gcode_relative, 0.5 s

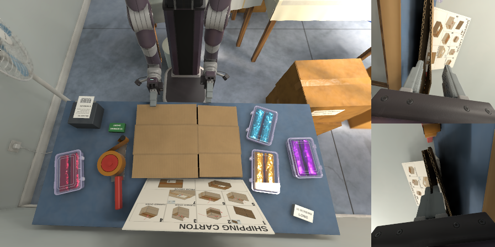R 496 -132 61, 100 4 -6, -6 0 -100, 3. L 454 136 57, 100 -5 -6, 6 0 100, 40. Base. Camera 867 47 825, -34 -3 -94, -2 100 -2

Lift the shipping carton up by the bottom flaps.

T1 G91 G1 X0.0 Y0.0 Z0.0 A0.0 B0.0 C0.0 S0.8
T2 G91 G1 X33.9 Y0.4 Z-5.6 A0.0 B-0.1 C0.0 S0.2
